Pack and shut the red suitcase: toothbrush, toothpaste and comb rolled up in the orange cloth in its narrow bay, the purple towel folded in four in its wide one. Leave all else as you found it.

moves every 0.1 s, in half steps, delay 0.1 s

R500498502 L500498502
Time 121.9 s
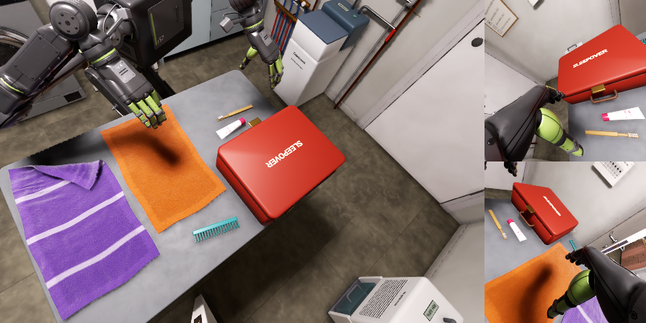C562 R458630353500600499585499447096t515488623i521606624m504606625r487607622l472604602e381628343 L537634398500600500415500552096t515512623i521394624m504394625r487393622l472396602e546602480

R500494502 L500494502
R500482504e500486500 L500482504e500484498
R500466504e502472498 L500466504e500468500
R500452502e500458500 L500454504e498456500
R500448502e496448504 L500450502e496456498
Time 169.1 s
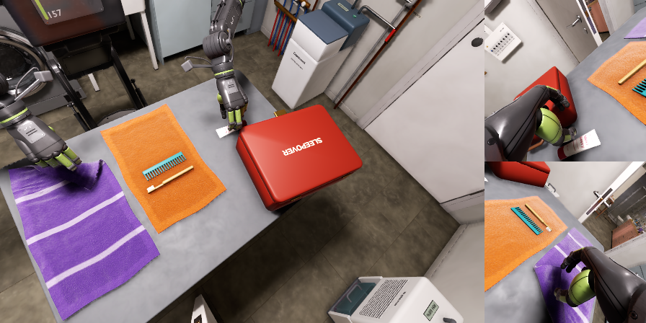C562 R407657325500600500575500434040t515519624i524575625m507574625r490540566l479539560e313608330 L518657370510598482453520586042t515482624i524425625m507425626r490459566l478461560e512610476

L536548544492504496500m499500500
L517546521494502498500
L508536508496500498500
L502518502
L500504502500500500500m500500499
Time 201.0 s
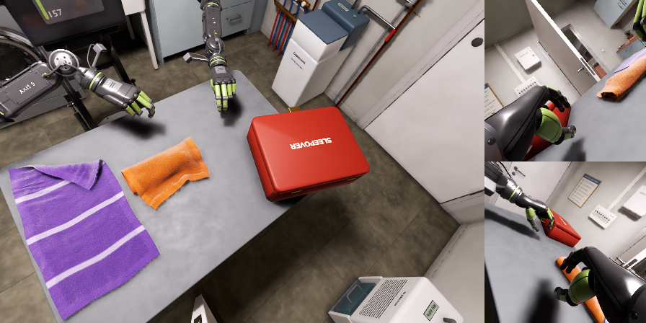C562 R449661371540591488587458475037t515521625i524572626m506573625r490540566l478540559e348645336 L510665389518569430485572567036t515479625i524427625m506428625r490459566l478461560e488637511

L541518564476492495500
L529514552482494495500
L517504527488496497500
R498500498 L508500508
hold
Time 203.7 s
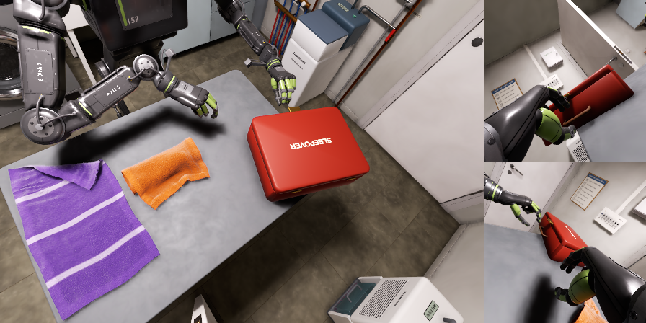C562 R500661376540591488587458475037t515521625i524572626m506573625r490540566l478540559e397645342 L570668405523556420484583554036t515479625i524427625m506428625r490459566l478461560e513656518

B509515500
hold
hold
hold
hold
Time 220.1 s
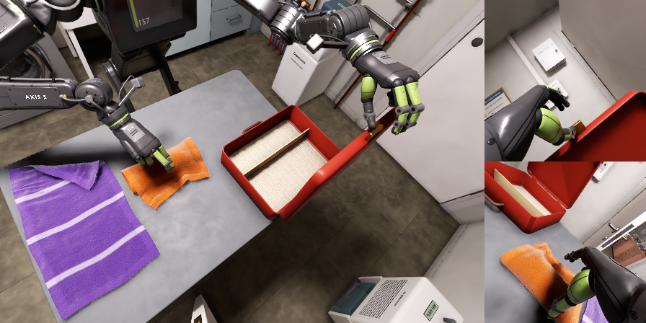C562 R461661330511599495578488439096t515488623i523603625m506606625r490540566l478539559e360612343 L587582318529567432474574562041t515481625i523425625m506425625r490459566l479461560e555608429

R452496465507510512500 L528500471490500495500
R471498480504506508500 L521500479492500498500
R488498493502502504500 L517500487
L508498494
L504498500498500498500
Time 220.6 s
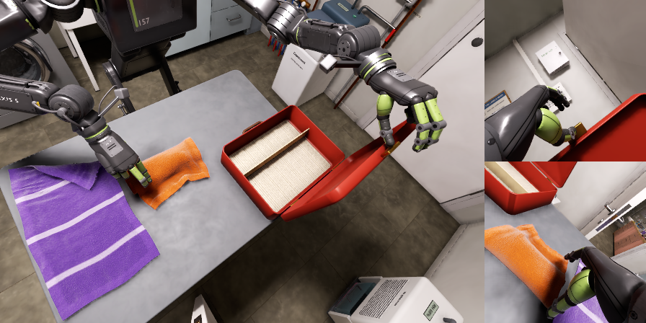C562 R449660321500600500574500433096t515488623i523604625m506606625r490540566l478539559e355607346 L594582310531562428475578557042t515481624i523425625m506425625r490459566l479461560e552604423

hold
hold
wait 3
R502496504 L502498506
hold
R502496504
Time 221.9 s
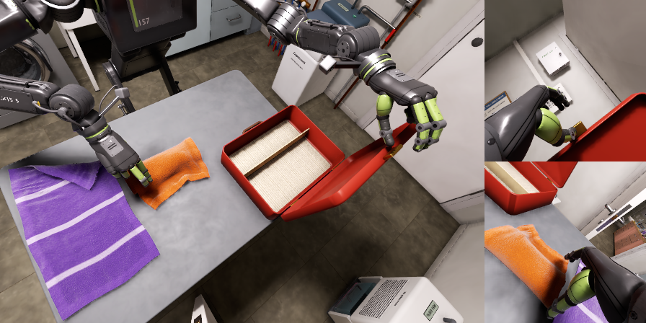C562 R450660321500600500574500433096t515488623i523604625m506606625r490540566l478539559e355607346 L593582311532562428476579557048t515484624i523422625m506422625r490459566l479461560e552605424

L453498564t500525499i500479500m500475500e524548543
L444504571e523550551
L440510569502500502500i500494499
L433522563508500504500
L427532558516500507500
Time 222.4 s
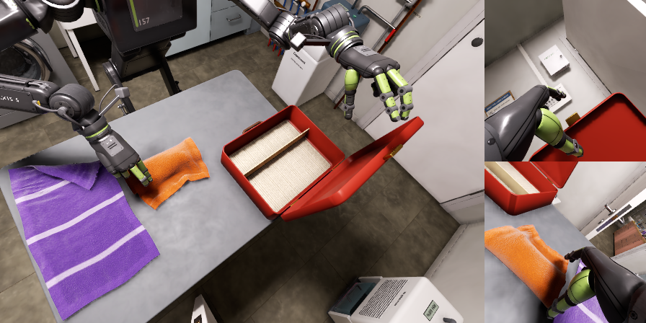C562 R450660322500600500574500433096t515488623i523604625m506606625r490540566l478539559e355607346 L579584327531562428475578557096t515512623i524396625m506394625r490459566l479461560e558617435

L423542552520502509500
L419548548522502509500
L420552544524500509500
L420554542524500509500
L420556540524502509500
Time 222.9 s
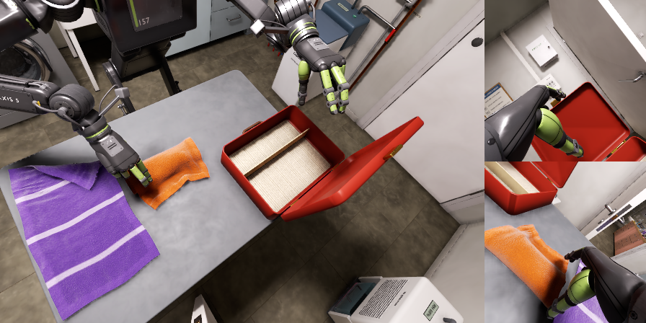C562 R450660322500600500574500433096t515488623i523604625m506606625r490540566l478539559e355607346 L558596340526576440470565570096t515513623i523396625m506394625r490459566l479461560e558625441

L420554540524502509500e494510496
L420554542523500511500
L420554542523500511500
L422552540524500509500
L422552540524502509500
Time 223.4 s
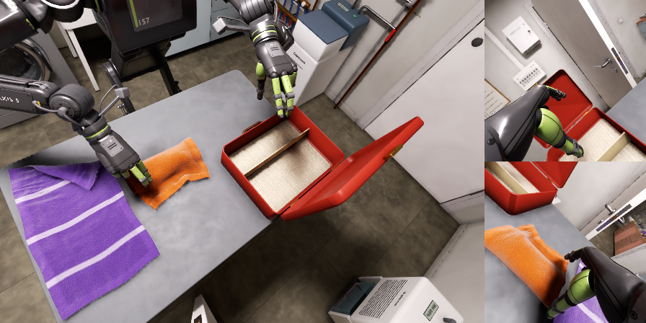C562 R449660322500600500574500433096t515488623i523604625m506606625r490540566l478539559e355607346 L536612351518588457465547581096t515513623i523396625m506394625r490459566l479461560e555629439

L422556538522502509500
L422560534522500509500
L423560524524500509500
L423564512524500509500e464514466
L426570500522500509500e477500473
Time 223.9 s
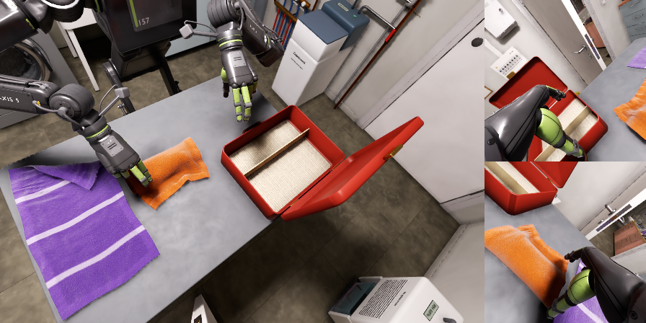C562 R450660322500600500574500433096t515488623i523604625m506606625r490540566l478539559e355607346 L515628359510597476462526589096t515513623i523396625m506394625r490459566l479461560e548635432

L428574490518500509500e491482476
L435574479516500507500e493472472
L437574471516502507500e488468465
L440574465516502507500e482468461
L444572465514500507500e468488462
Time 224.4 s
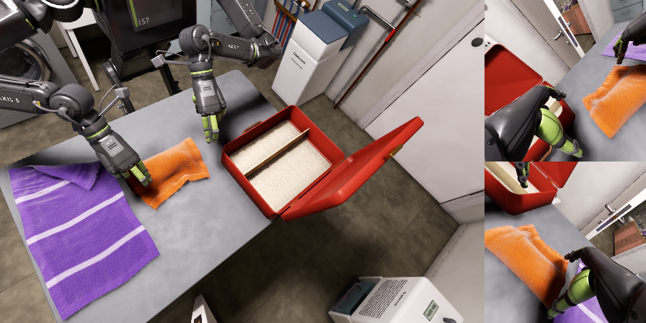C562 R450660322500600500574500433096t515488623i523604625m506606625r490540566l478539559e355607346 L496649354504600493461508592096t515513623i523396625m506394625r490459566l479461560e543630424

L455554474510500507500e463508472
L469536484508500504500e471512482
L486518493
L498504500500500502500
hold
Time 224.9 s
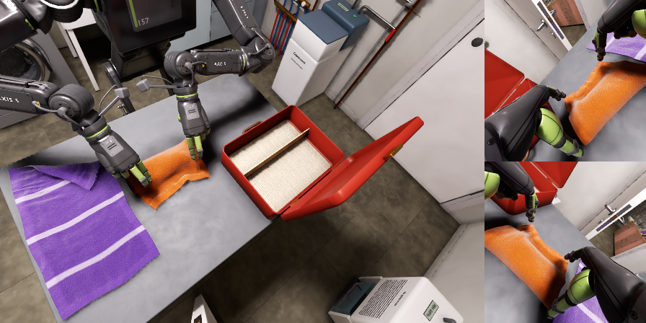C562 R449660322500600500574500433096t515488623i523604625m506606625r490540566l478539559e355607346 L487660349501600501461500592096t515513623i523396625m506394625r490459566l479461560e537630418

hold
hold
hold
L500496502
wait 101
R502508502 L502508502
R504518500500498500500 L504520500
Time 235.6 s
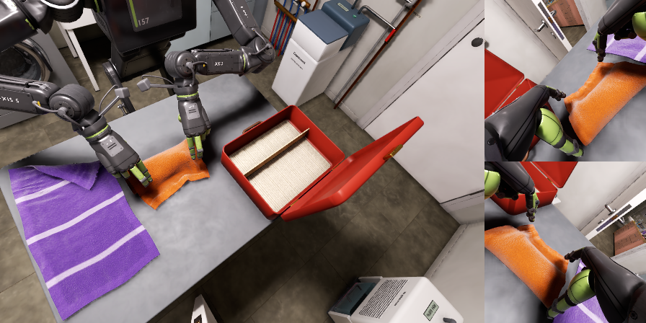C562 R450660322500600500574500433096t515488623i523604625m506606625r490540566l478539559e355607346 L487660349500600500461500592096t515513623i523396625m506394625r490459566l479461560e537630418

R508532498 L506534500500498500500
R508542496500498500500 L506540498500496500500
R506544498 L504544500
R502540500 L502540502
R502536502 L502536502
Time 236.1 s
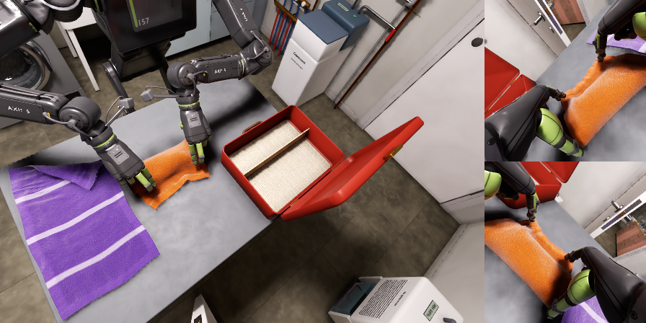C562 R451669320500600501575500434096t515488623i523604625m506606625r490540566l478539559e357611345 L488669348500600501460499591096t515513623i523396625m506394625r490459566l479461560e536635420

R502530502 L502530502
R500524502 L500524502
R500514502 L500516502
R500506502 L500506502
hold
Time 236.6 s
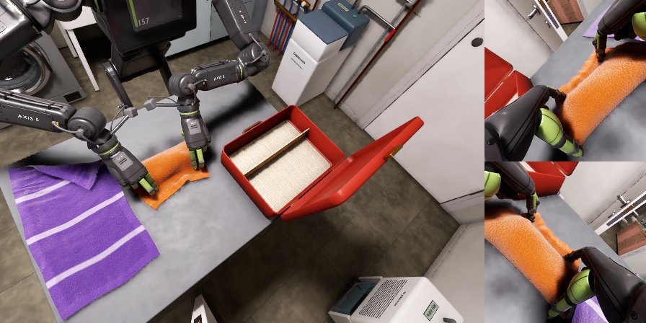C562 R451677320500600500575500434096t515488623i523604625m506606625r490540566l478539559e358614345 L488677348500600500460500591096t515513623i523396625m506394625r490459566l479461560e535638422

hold
hold
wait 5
Rt500503501i500499500m500498500 Lt500497501i500501500m500501500
Rt500507501i500495500m500495500 Lt500490502i500505501m500505500
Rm500494500 Li500504500
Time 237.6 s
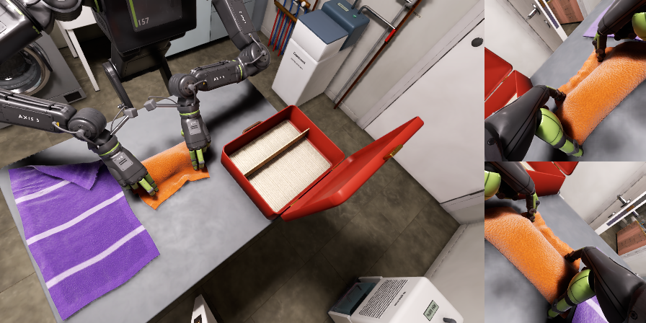C562 R451678320500600500575500434096t515489623i523603625m506606625r490540566l478539559e358614345 L488678348500600500459500591096t515512623i523397625m506394625r490459566l479461560e535638422

Rt500506500i501499499m500494500 Lm500505500
Rt500505500m500494500 Lt500496500m500505500
Rt500506500i501503498m500494500 Lt500497500m500505500
Rt500506500i500508498m500494500 Lt500497500i501492498m500505500
Rt500506500m500494500 Lt500496500m500505500
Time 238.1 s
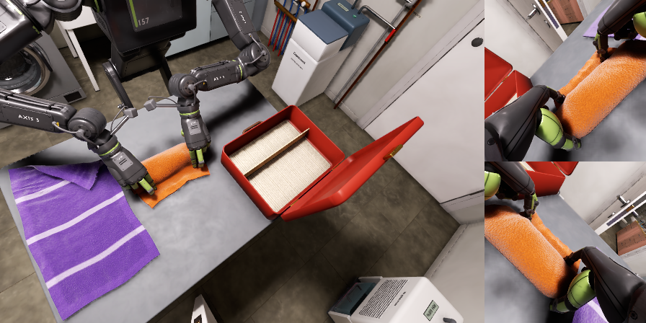C562 R451677320501600500575500434084t515498624i523596627m506597625r490540566l478539559e358614345 L488678348500600500459500591083t515501625i523405627m506402625r490459566l479461560e535638422

Rt500506500m500494500 Lm500505500
Rt499506500m500495500 Lt500496500i500497499m500505500
Rt499506500m500495500 Lt500497500m500505500
Rt500505500m500495500 Lt500497500m500505500
Rt500505500m500495500 Lt500497500m500505500
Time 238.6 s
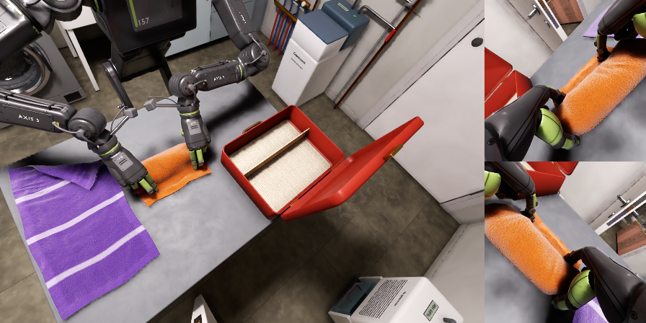C562 R451678320500600500575500434075t515506624i523603625m506590625r490540566l478539559e358614345 L488678348500600500460500591079t515497625i524397625m506409625r490459566l479461560e535638422

Rt500505500m500495500 Lt500497500m500505500
Rm500495500 Lt500497500m500505500
Rt500504500m500495500 Lt500497500m500505500
Rm500495500 Lt500497500m500505500
Rt500503500m500495500 Lt500497500m500505500
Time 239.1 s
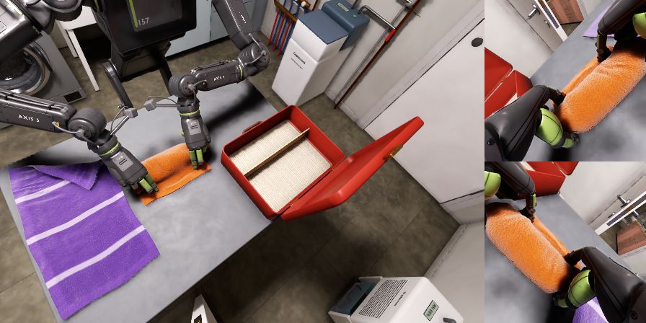C562 R451677320500600500575500434067t515512624i523604625m506584625r490540566l478539559e358614345 L488678348500600500460500591071t515493625i524398625m506416625r490459566l479461560e535638422

Rt500498500m500495500 Lt500497500m500505500
Rm500495500 Lt500497500m500505500
Rm500495500 Lt500497500m500505500
Rm500496500 Lt500497500m501505500
Rm500496500 Lt500497500m501505500
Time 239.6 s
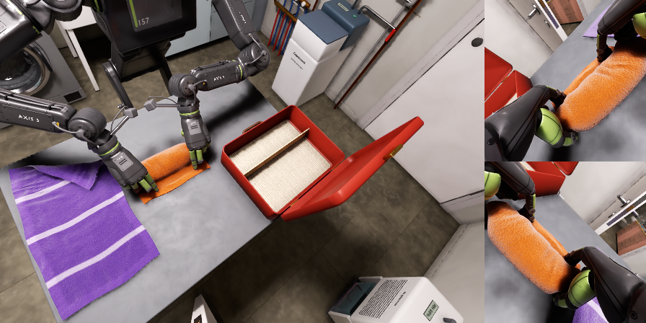C562 R451677320500600500575500434065t515511624i523604625m506578625r490540566l478539559e358614345 L488678348500600500459500591064t515489625i524398625m506424625r490459566l479461560e535638422

Rm500495500 Lt500497500m500505500
Lt500497500m500506500
Rm500495500 Lt500497500m500506500
Rm500495500 Lt500497500m500506500
Rm500495500 Lt500497500m500506500
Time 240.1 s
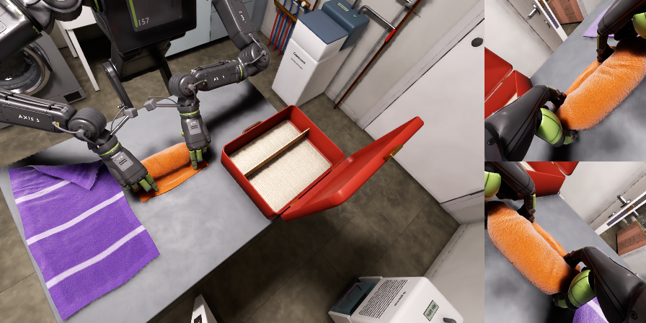C562 R451677320500600500575500434063t515510624i523604625m506573625r490540566l478539559e358614345 L488678348500600500459500591057t515486625i524398625m506431626r490459566l479461560e535638422

Rm500495500 Lt500497500m500506500
Rm500495500 Lt500497500m500506500
Rm500494500 Lt500497499m500507499
Rm500494500 Lt500497500m500507499
Rm500494499 Lt500496500m500507499
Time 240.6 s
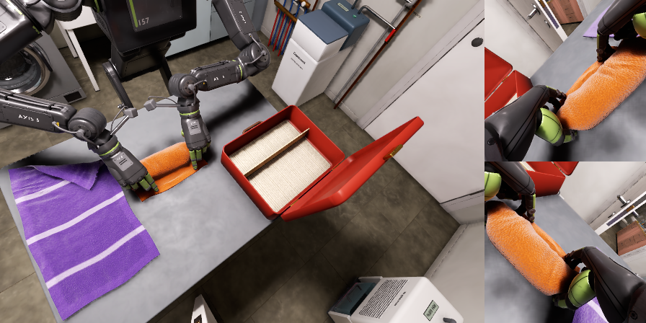C562 R451677320500600500575500434061t515510624i523604625m506568626r490540566l478539559e358614345 L488678348500600500460500591050t515483625i524398625m507439626r490459566l479461560e535638422

Rm500493499 Lm500506499
Rm500493499 Lt500496500m500506500
Lt500496500m500506500
Rm500494499 Lt500496500m499506500
Rm500494499 Lt500495500m499507499
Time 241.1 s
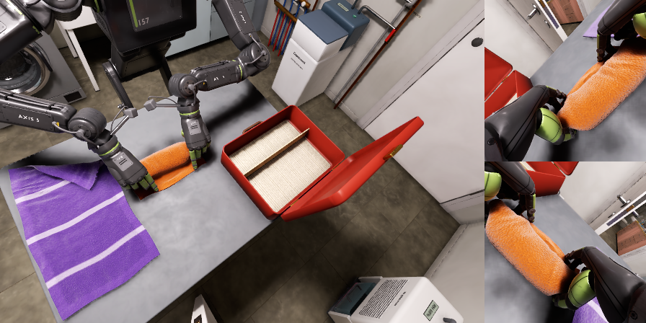C562 R451677320500600500575500434058t515509624i523604625m507562626r490540566l478539559e358614345 L488678348500600500460500591043t515480625i524398625m507446626r490459566l479461560e535638422

Rm500494499 Lm499507499
Rm499494499 Lt499494499
Rt500501500m499494499 Lt499494499
Rm499493499 Lt500493499m500503498
hold
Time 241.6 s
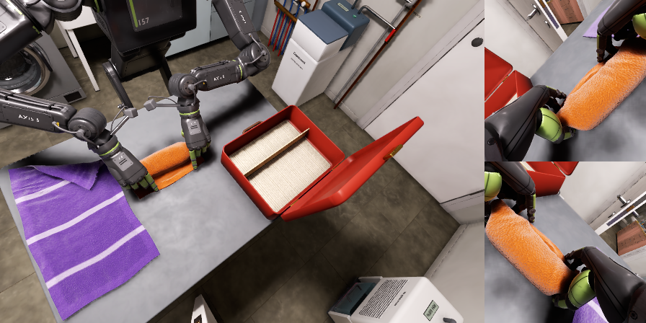C562 R451677320500600500575500434057t515509624i523604625m506558626r490540566l478539559e358614345 L488677348500600500460500591038t515477625i524398625m506450627r490459566l479461560e535638422

Rm500493499
Rt500508500i500497501m500496498
Rt501519498i500492502m499492495r500501498l501501498 Lt500494498i500501500m499506497
Rt501528496i500486503m499488493r500500497 Lt501485496i500506502m499510495r500500498l500499498
Rt501527495i500487502m499487493l501501497 Lt502476492i499511502m498514491r500500497l501500497
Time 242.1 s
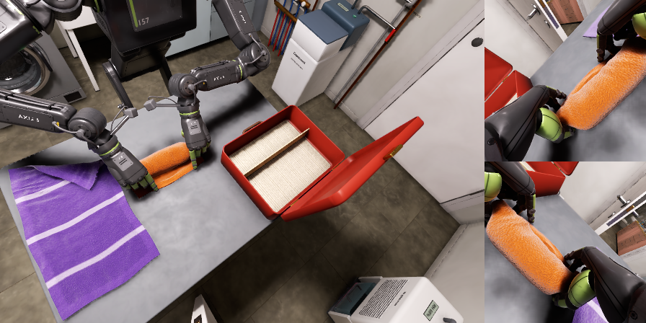C562 R451677320500600500575500434050t516513624i523601626m506554626r490540565l478539559e358614345 L488678348500600500460500591036t515475625i524398626m506450627r490459566l479461560e535638422

Rt501522496i499489501m499486494r500500497 Lt502476492i499509502m498514492l501499497
Rt501519496i499491500m498485494r500500497l501500498 Li500507501r500500497l501499497
Rt501519495i500493499m498484493l500500498 Lr500500497
R502496502t501520494i500494499m497482492r500500497l500500498 Ll500500498
R502494504t501521494i500496499l500500498 L500494502t500481493i500501500r500500497l500500498
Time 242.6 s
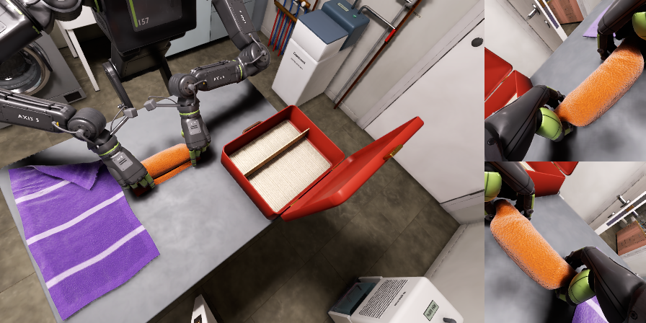C562 R451677320500600500575500434030t516524624i523585627m508552626r490540561l479540555e358614345 L488678348500600500460500591020t518467623i523411628m507452625r490459561l479460555e535638422

R502490502t501522494i500496499r500501497l500501498 L500490502i500501500l500500498
R500488502t501523493i500496499l500501498 L500488502t500481493i500502500r500499497l500499498
R500486504t501525492i500495499r500501498l500501498 L500486502t500481493l500499498
R502482504t501526492i500495499r500501498 L500482502
R502478502t501526492i500496499l500501499 L500478502r499499498l500499498e502486492
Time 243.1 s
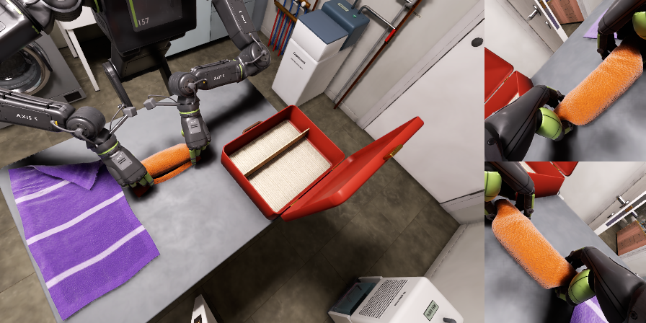C562 R451676320500600500575500434025t516525624i523579626m508551627r490541558l478541552e358613345 L489676348500600501460500591018t518465623i523413628m507452626r490459558l478459552e536638422

R502474502t501526492r499501499 L500474504e504484492
R500478504t501527492i500498500r499502499 L500480504
Ri500498500 L500488502t499482493i500501500r500499500
Lm497514492r500499500
Rt501527491i500498500
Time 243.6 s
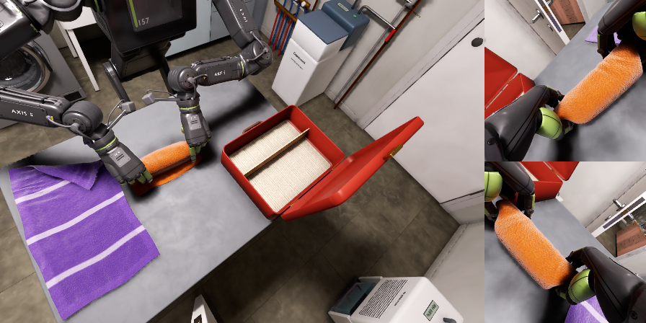C562 R451671320500600500575500434022t516527624i523574625m508553627r490543556l478542551e357611345 L488671348500600500460500591017t518465623i523414628m507452626r490458556l478458551e536635421

hold
Rt501527491
hold
R502488504i500499500 L502488504498500500500t499482493
R506472504498498500500t501527491m496481490 L504474506
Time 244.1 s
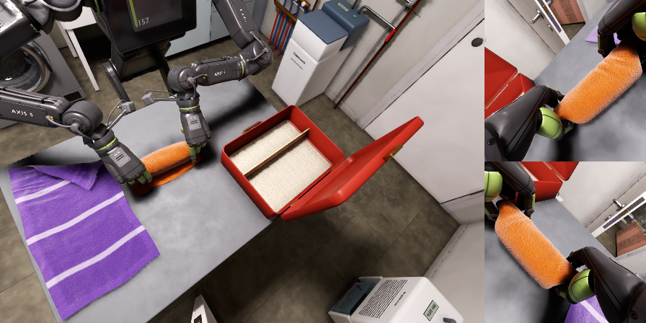C562 R451671320500600500575500434020t516528624i523573625m508553628r490543556l478542551e357611345 L488671348500600500460500591016t518464623i523414628m507452626r490457556l478458551e536635421

R508448506496498498500 L506450508496498498500
R509428511496498496500 L507428512494496498500
R515416513494498494500 L511414517492496498500
R521414517494498494500 L519414521492498496500e522454493
R537420526496498496500 L533420528494498496500e540430500
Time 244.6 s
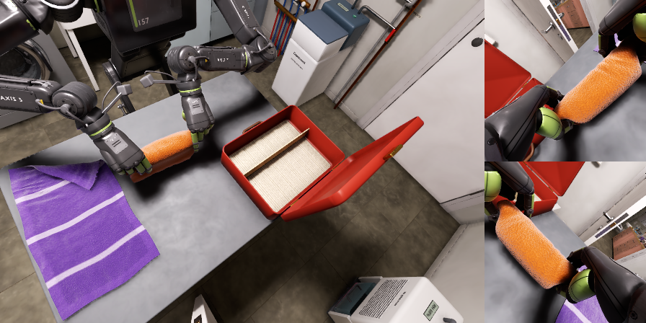C562 R454655322504600496576494436019t516529624i523572625m507554628r490543556l478542551e357608345 L491655350502600495458505590016t519464623i523414628m507452626r490457556l478458551e538630420

R552432535496496498500e550508467 L550432535496498498500e559418519
R570452544498498498500e574518456 L568452544498498500500e566442546
R583470550e599528451 L581470552e565474567
R591484557500500500500e617532454 L589486557500500500500e562494583
R593490559 L593492557e561496595
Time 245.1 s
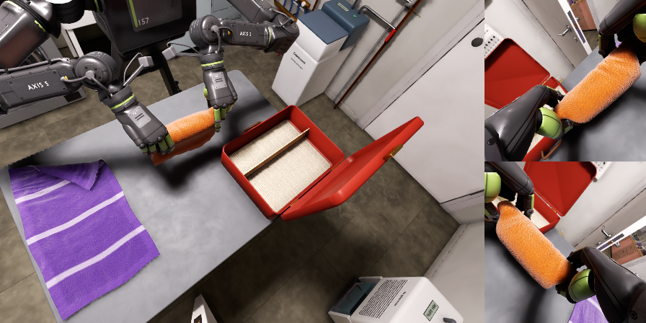C562 R471642332507600495577491437019t516529624i523572625m507554628r490543556l478542551e373612335 L507642361504600492457508590016t519464623i523414628m507452626r490457556l478458551e553616428

R593496559 L595496557
R593498557 L593498557
R593498557498500500500 L591498557
R591498557 L591496557
R591496557e618500512 L591498555
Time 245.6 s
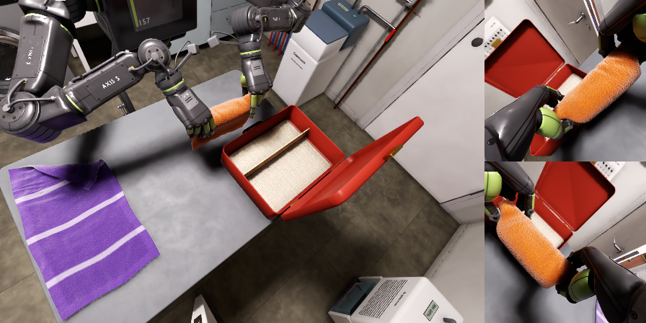C562 R497642347507600495577491437019t516529624i523572625m507554628r490543556l478542551e407618330 L533642376504600492457509590016t519464623i523414628m507452626r490457556l478458551e567615456

R593496557e613494520 L591498555
R592500549 L592502549
R590504539 L590504537
R583512516502500500500 L581512514502500500500
R571518492504500502500 L569516490504500502500
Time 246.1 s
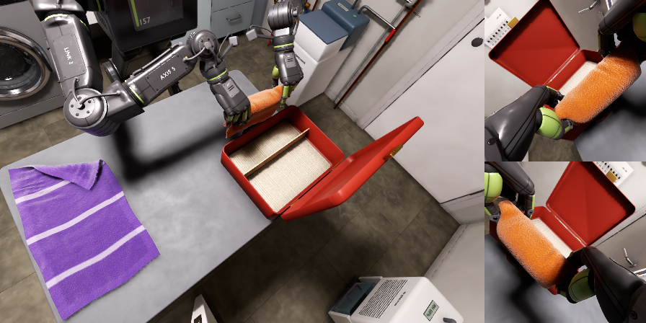C562 R522643359506600495577492437019t516529624i523572625m507554628r490543556l478542551e436618336 L558643388504600493457508590016t519464623i523414628m507452626r490457556l478458551e569612484

R552524471504500504500 L552524469506500502500
R540532462504500504500 L538532460506498502500
R530538464504500502500 L528538461506498502500
R519542473504500502500 L518542471
R513544483502500502500i500499499e504512506 L511544481504500500500
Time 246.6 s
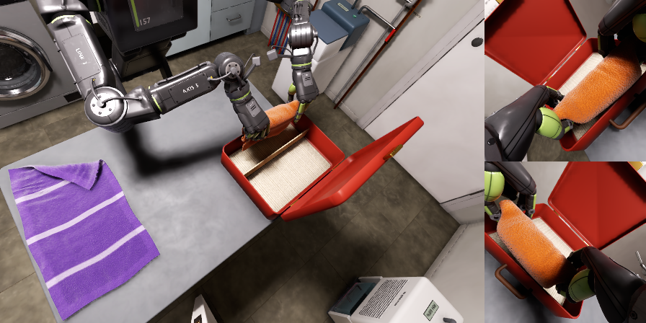C562 R535652351502600499578498437019t516530624i523572625m507554628r490543556l478542551e444619341 L571652380501600498456502590016t519464623i523414628m507452626r490457556l478458551e569614480

R509546488502500502500e504514506 L507546486504500500500t499482493
R507546490502500502500t501526491e504516508 L505546490504500502500
R504544492504500504500 L503544490504500502500
R504540494 L503540490
R502540494504500502500 L500540492504500502500
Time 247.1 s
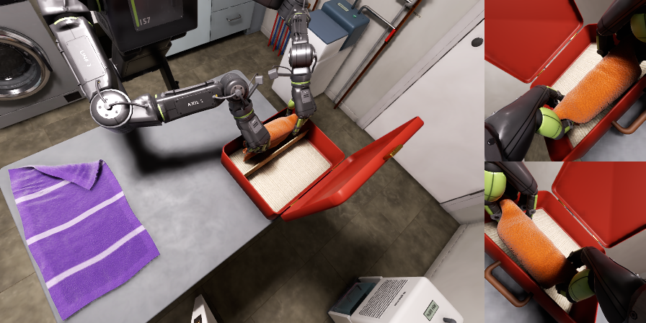C562 R537664348499600501578502437018t516530624i523572624m507554628r490543556l478542551e445623342 L573665377499600502457498590016t519463623i523414628m507452626r490457556l478458551e568619475

R500536496504500502500 L500534494
R500532498502500502500 L498530498502500500500
R498524500502500502500 L498526500502498500500i500499499
R498516502 L498516500
R498508502 L496508500502500500500
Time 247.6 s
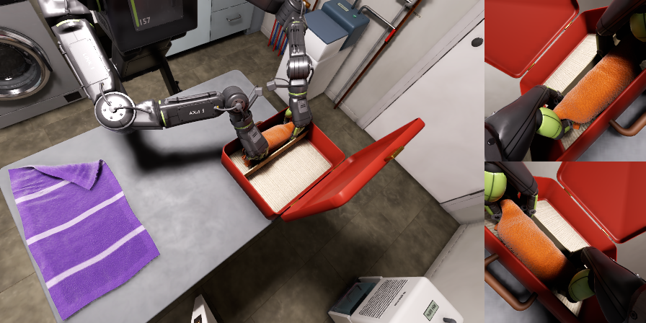C562 R538674348496600503578505437018t516530624i523571624m507554628r490543556l478542551e445628344 L574674376498600504456495590014t519463623i523417628m507452626r490457556l478458551e567623473

Lt499481493i500499500
hold
hold
hold
Lt499482492
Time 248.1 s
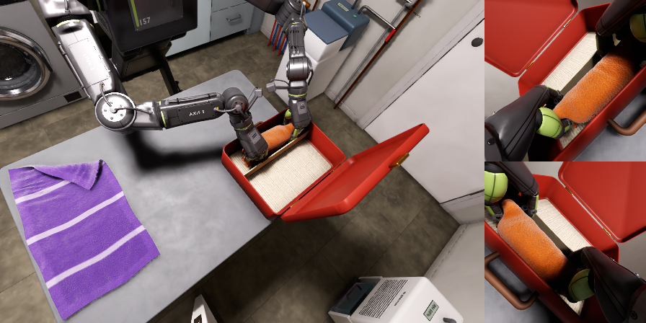C562 R538674348497600503578505437018t516530624i523571624m507554628r490543556l478542551e445628345 L574675376498600505457495590014t519463623i523416628m507451626r490457556l478458551e566623473

Rt501521493i500501501m498485492r500500501 Lt499486494i500501499m498509493r500500501l500500501
R498494500t500504498i500505501m499503497r500499502l501498503 Lt497503500m500491499r500500503l501502503
Rt498487500i501509501m499518497r500498506l500499505 L498498500t496520501i500502498m500475500r500502508l501503505
Rt497482500i501509500m497525497r500498509l501498507 L498494500t497527502i501501498m501472500r500502505l501502507
R498496502t497480500i501507500m498525497 Lt498527501i501501498m500472499r500501503l500501506
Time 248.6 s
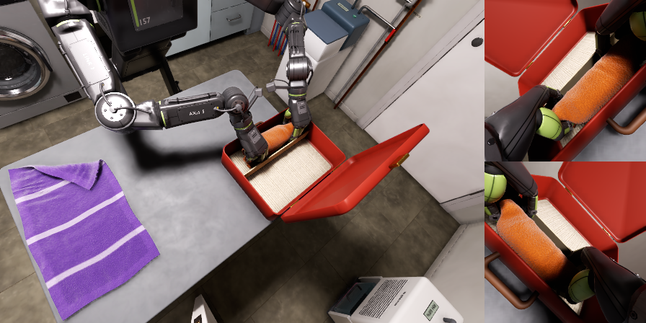C562 R538674348497600504578505437032t516525624i523578625m507565626r490541560l478540555e445628345 L574674377498600505457495590028t516471624i523417626m506439625r490459561l479461554e566623473

Rt499483499i500503500m498522497l501499503 Lt499513500m500476498r500500502
Rt500482499m498526499r500500502 Lt500512500m500472499r500500502
Rt501480499m498530500l500500501 Lt500513499m500468500r500500502
Rt501479498m498533500 L500498500t501516499i500500501m499467500r500500502
Rt502479498m498535500 Lt502516499m499466500
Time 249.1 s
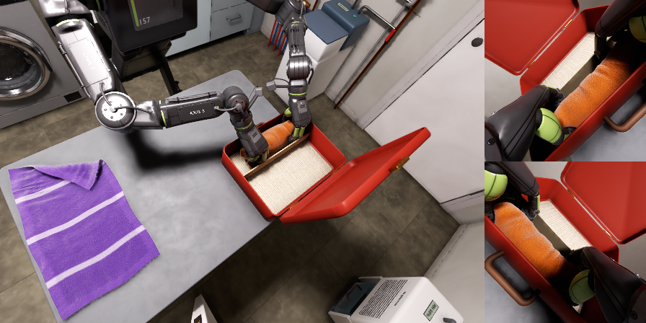C562 R538673348496600504578505437042t513518625i524582625m506568622r490540566l479539559e445628345 L573673376498600505457494590043t514481625i524418625m507429622r490459564l478461559e566623473

R498500498t503480497m498536499 Lt502516498m499467499
R498500498t502487500i500498500m500510503 Lt503517499m498466499r500501501
R498492498t502496500i500495500m500500502r500500498l501500498 Lt503519498m498466499
R496482498t502503499i499491499m500495500r500500497 L500504500t503522499m498467499
R496466500t503509498i499491499m500493498l501500497 L500496500t503524499m498466499
